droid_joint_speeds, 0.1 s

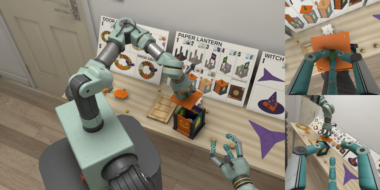R joints 14 47 4 122 -81 72 -149, 418 -183 313, 27 96 -7, 96 -27 -8, 50, tips 0 -33 147, 29 17 147, -29 17 147. L joints 100 40 -104 120 -137 98 8, 498 189 181, 32 9 -94, 69 -70 17, 12, tips 0 15 146, 13 -7 146, -11 -6 146. Torso joints 386. Base. Camera -61 -661 1312, 25 62 -74, 89 -46 -8

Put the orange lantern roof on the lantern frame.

[0.00, 0.00, 0.00, 0.00, 0.00, 0.00, 0.00, 0.64, 0.000, 0.000, 0.000, 0.000, 0.000, 0.000, 0.000, 0.000, 0.000, -0.05, -0.30, 0.06, -0.02, 0.01, 0.10, 0.20, 1.00, 0.000, 0.000, 0.000, 0.000, 0.000, 0.000, 0.000, 0.000, 0.000, 0.000, 0.000, 0.000, 0.00]
